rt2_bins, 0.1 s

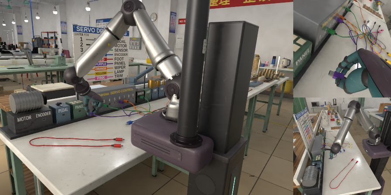R 529 57 71, 21 0 -98, -2 -100 0, 11, tips 15 34 124, 24 59 126, 7 60 125, -10 43 56, -22 42 51. Base. Camera -305 611 403, 63 -74 -25, -75 -66 4

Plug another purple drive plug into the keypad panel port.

0 141 127 126 128 121 126 255 128 127 128 128 129 128 128 128 128 128 128 128 128 128 128 128 128 128
